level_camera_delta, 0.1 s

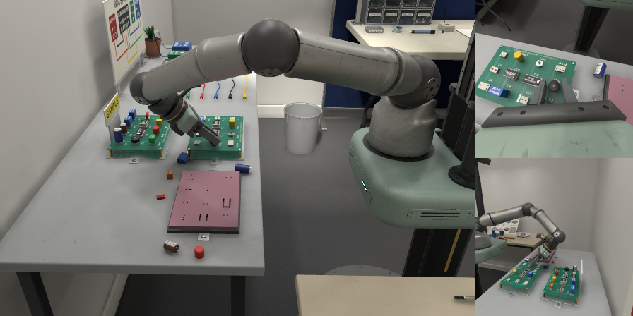R -65 508 989, 67 70 25, 34 1 -94, 30. Base. Camera 559, 0 50 87, 100 0 0

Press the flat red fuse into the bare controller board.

R500500500500500500506
